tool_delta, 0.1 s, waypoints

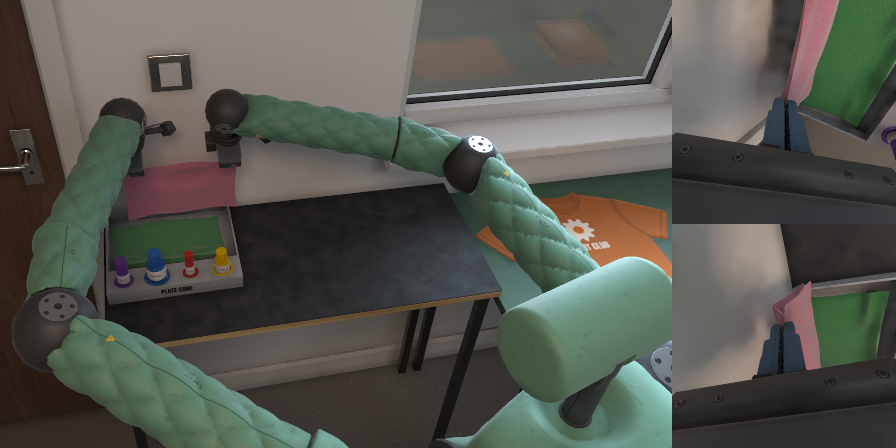R -182 990 1252, -9 91 40, 22 41 -89, 2. L -376 989 1205, -10 91 41, 22 42 -88, 2. Base. Camera 1188, 5 68 73, 100 -7 0

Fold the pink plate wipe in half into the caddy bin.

R455492531507500500501 L454492530507499500499 B500500499
